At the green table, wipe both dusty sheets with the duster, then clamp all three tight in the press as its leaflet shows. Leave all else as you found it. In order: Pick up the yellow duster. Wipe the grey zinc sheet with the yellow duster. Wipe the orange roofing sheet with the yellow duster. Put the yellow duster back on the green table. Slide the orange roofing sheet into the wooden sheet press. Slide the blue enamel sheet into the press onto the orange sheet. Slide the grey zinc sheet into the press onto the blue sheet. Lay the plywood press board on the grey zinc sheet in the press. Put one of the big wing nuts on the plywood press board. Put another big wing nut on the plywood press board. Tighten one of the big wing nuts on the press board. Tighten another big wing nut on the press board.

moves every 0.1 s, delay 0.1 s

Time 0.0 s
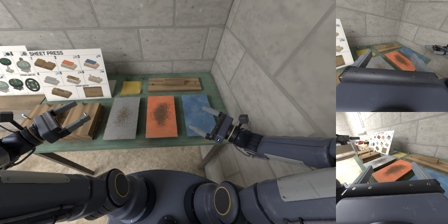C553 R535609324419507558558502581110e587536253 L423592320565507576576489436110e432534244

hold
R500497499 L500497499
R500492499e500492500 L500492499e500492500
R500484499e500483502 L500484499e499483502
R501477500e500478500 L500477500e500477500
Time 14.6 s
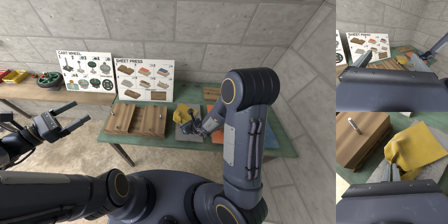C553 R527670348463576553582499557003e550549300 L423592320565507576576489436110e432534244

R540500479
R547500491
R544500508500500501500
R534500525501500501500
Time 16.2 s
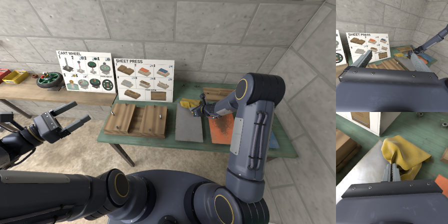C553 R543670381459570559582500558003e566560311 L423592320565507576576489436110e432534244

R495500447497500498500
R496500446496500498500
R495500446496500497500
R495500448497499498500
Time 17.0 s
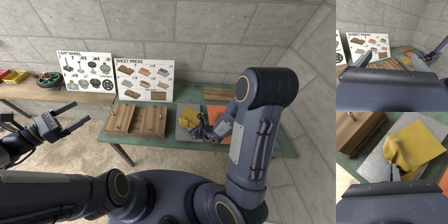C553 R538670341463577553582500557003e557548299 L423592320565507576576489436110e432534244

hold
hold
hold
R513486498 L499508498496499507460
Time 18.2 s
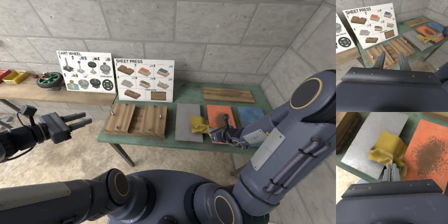C553 R568662336475577558592500539003e578541284 L421607321553547570578505437030e437534236

R527522522502502500500e504524535 L503523503491502517500
R516516537503501501500e499523533 L504523503492503518500
R508506547503501501500 L505523504492505517500
R505500552504500501500 L507524505493506517500
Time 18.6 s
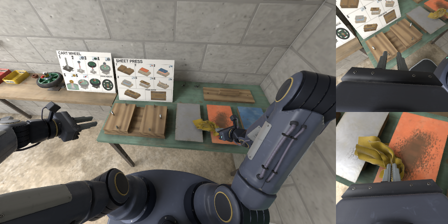C553 R581670344477576561594500534003e580549296 L422617322541568561573516433025e438535234

R505500554504500501500 L509525506493507517500
R505500554504500501500 L511525507494508517500
R506500552504500501500 L512524508494509516500
R513500548504500501500 L516525510495511515500
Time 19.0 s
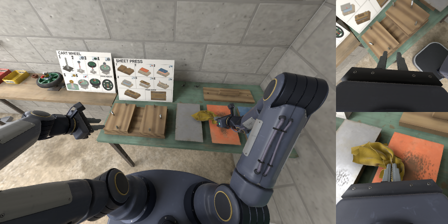C553 R583670366476572565594500535003e580555303 L426627325528582550560525424025e436534237

R522500539503501501500 L518524512496513514500
R536500521e511515509 L521522513498514513500
R546500502e515512504 L523521514500515512500
R547499485e517506497 L526520516502516509500
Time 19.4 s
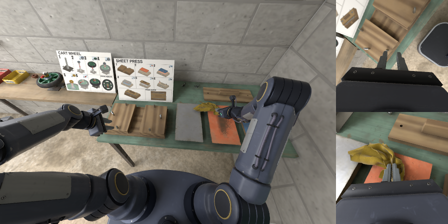C553 R592670382475569568594500535003e583563308 L433638330518590541540531414025e431534247

R538500474499500499500 L528518517504517507500
R520500461497500498500 L529515518506517506500
R504499450496500498500 L530511518509517504500
R495499445496500499500 L529508518511516501500
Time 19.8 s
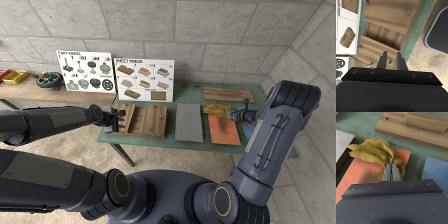C553 R607670373476570567594500535003e589563305 L444646337517590541514539409025e426535261

R495500445496500499500 L528505517512515500500
R495500446496500499500e501484481 L527503516513514499500
R493500446496500499500e500485482 L526501515514513498500
R487500450496500498500 L524498515515511497500
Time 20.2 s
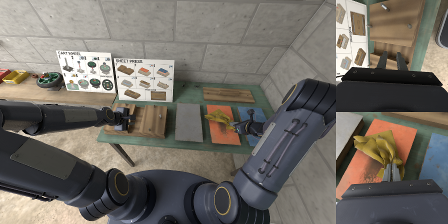C553 R605670350477574563594500534003e591555296 L456648345527582550493553416025e421539271

R480500458496500499500 L523495515516510496500
R472500485 L522493513517510495500
R469500512500499500500 L521493512517509495500
R479500536502499501500 L520491512517508495500
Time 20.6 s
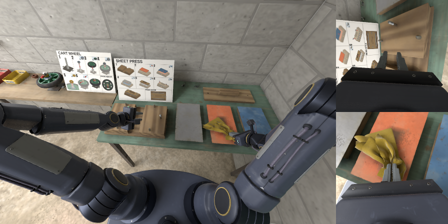C553 R598670335479577560594500534003e590550290 L466647352539568562484571432025e409548277

R495500547503500501500 L519490511518507494500e475530516
R504500552504500502500 L518488509518506493500e475532515
R505499553504500502500 L518487507518506493500e475536516
R505499553504500501500 L516486507518505493500
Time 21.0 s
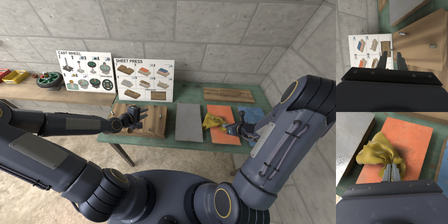C553 R593670353477574563594500535003e587553297 L474643356551548572484587453025e398560283

R505499552504501501500 L515486507518505493500
R505499550504501501500 L513485506518504493500
R504499543504500501500e496519519 L512484505518504493500
R503499527 L511483504518503492500
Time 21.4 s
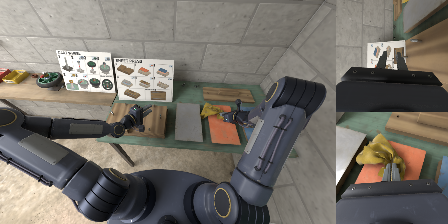C553 R595670374476571566594500534003e586560305 L480638359559523577491597478025e389576289

R501499509 L509484503517503492500
L506489500511502495500
hold
hold
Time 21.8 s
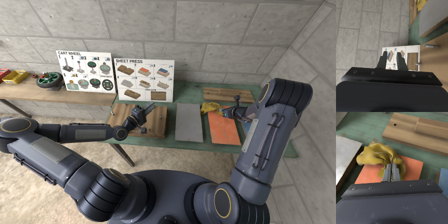C553 R596670381475569568594500535003e585563308 L484632361563500577500600500025e384592292

hold
hold
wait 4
R500486499
R498473502
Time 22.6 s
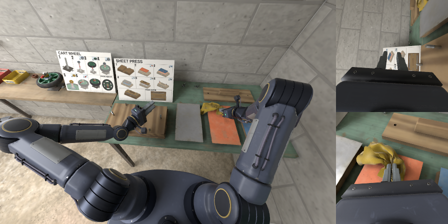C553 R596670381475569568594500535003e585563308 L484632361563500577500600500025e384592292

R488468512501501500500 L500499498
R477472524
R468479533500501500500 L500499499
R464485536
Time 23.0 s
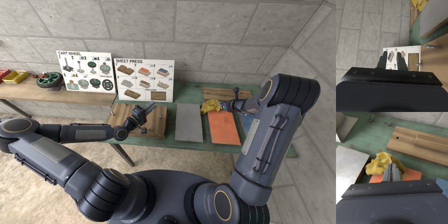C553 R589658388476569569594500534003e581557304 L484632361563500577500600500025e384592292

R463490535
R462492536e472510516
R463495535501499500500e472513517
R461497536501498500500e471517518
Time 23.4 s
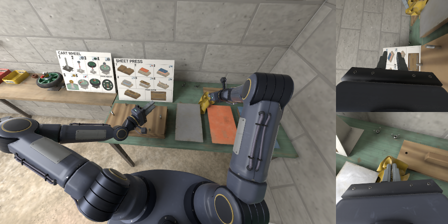C553 R574654404476569568594500534003e570559309 L484631361563500577500600500025e384591292

R462499535500498500500
R462502535500498500500
R462506535501497500500
R463512533501496500500
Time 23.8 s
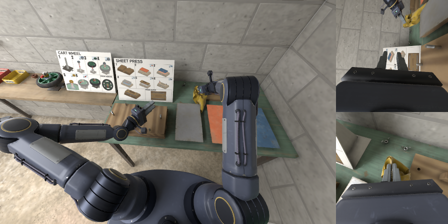C553 R558655418474569567593500537003e558566316 L484631361563500577500600500025e384591292

R468521527501496500500
R475530521500496501500
R487533511
R496533503501499500500
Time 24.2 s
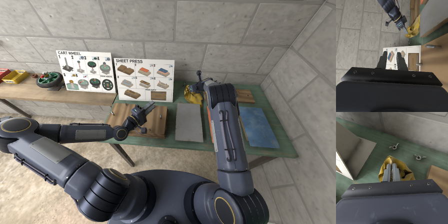C553 R545664429469569565591500542003e551581324 L484631361563500577500600500025e384591292

R501528499
R502524498501500500540
R501514499500500501540
R501506499500500500540
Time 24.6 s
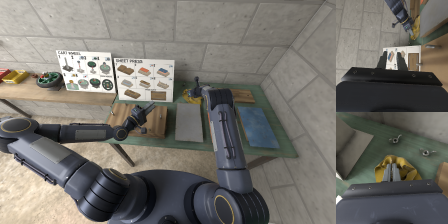C553 R545676429469568566591500542003e553589327 L484631361564500577500600500025e384591292

R501501499500500500540
R501500498500500500540
R501499499500500500540
Re496502501
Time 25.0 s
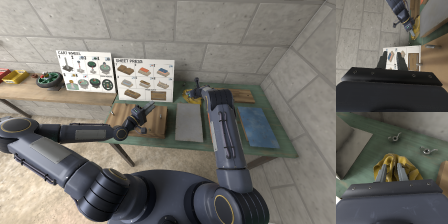C553 R545677429469569566591500543036e554590328 L484631361564500577500600500025e384591292

hold
hold
hold
hold
R501480498
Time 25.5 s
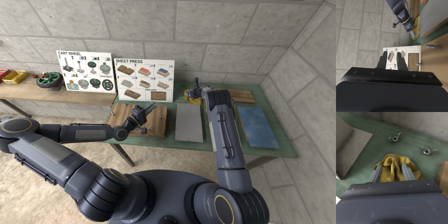C553 R545677430469569566590500543054e553591328 L484632361563500577500600500025e384592292

R501462498500500499500
R506463495499501493500
R512477489498502486500
R518485484498502482500
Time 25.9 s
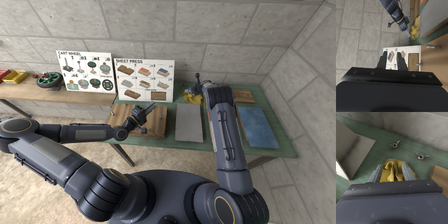C553 R546666429472570566591497542055e550583325 L484632361564500577500600500025e384592292

R521487479498501482500
R524490475499500482500
R526491472500498481467
R527493470501497481500
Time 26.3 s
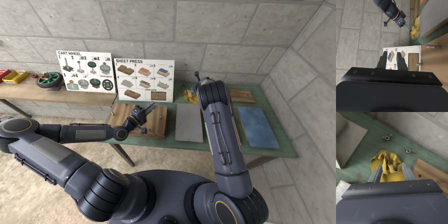C553 R554661421492576565587474541055e541574319 L484632361564500577500600500025e384592292

R528493469502496482500
R527494468503496483500
R528495466504495483500
R528496465504494483500
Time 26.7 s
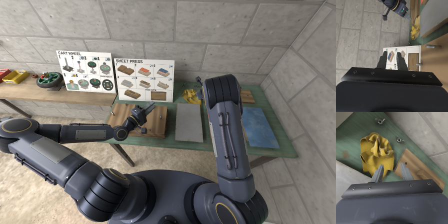C553 R565658409508574567576452544039e545563313 L484632361564500577500600500025e384592292

R528494466505494483500
R524493468507493484500
R523493469508492485500
R522494470508492486500
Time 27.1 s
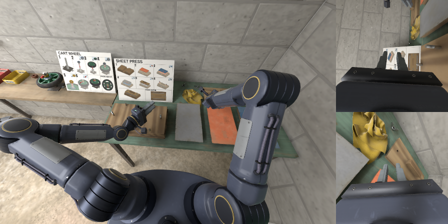C553 R576656395519565574557432546022e571555305 L484632361564500577500600500025e384592292

R522495469509492486500
R521495470511492487500
R520495471511492487500e521505493
R518496472512492488500e518507497
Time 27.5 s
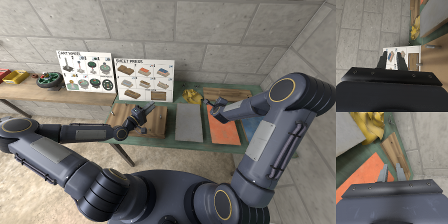C553 R585654383522550584537416541022e584555300 L484632361564500577500600500025e384592292

R516496474512492488500
R516496475513492489500
R514495477514492490500
R511495479515493491500
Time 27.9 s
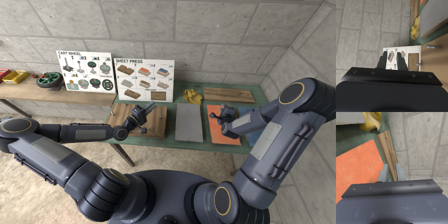C553 R592652372518531593517406528022e592558299 L484631361564500577500600500025e384591292

R508496482515493492500
R506496485515493493500
R504496488515494493500
R502497493511496496500
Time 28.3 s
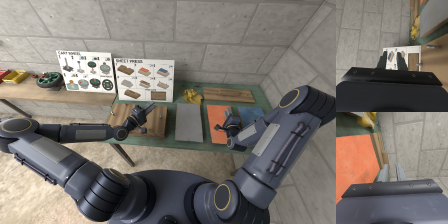C553 R595650365511510599504401509022e600567302 L484631361564500577500600500025e384592292

hold
hold
hold
B497500500
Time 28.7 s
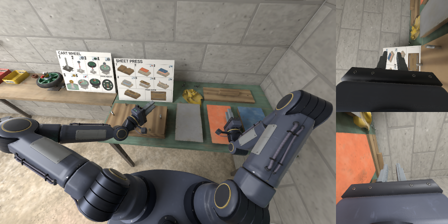C553 R595649363507500600501400500022e602572304 L484631361564500577500600500025e384592292

B486501500
B472501500
B458502500
B448502500
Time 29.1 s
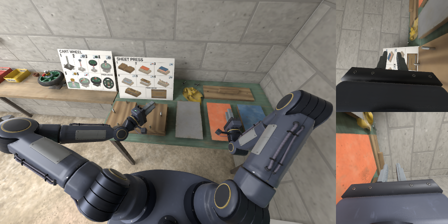C553 R595649362507500600501400500022e602572305 L484632360564500577500600500025e384591293

B441503500
B437503500
B438503499
B444502499
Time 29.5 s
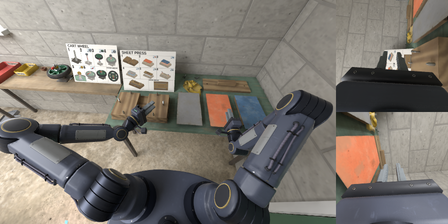C553 R595649363507500600501400500022e603572307 L484631361564500577500600500025e384591295

B454502500
B466501500
R500500500 B481501500
hold
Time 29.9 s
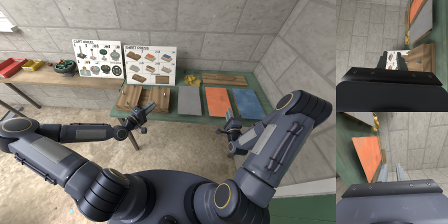C553 R596649364507499600501400499022e602572306 L484631361563500577500600500025e384592294

hold
hold
hold
hold
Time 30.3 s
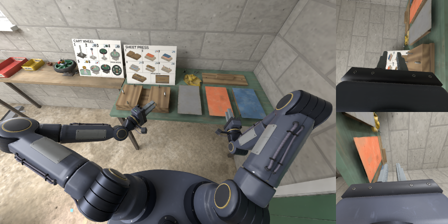C553 R595649363507500600501400500022e602572304 L484632361563500577500600500025e384592292

B504501500
B515502500
B530505500
B544507500
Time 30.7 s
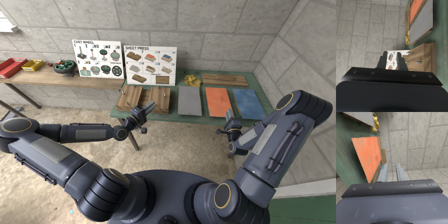C553 R596649364507499600501400499022e602572304 L484631361563500577500600500025e384592292

B553509500
B557509500
B556509500
B550508500
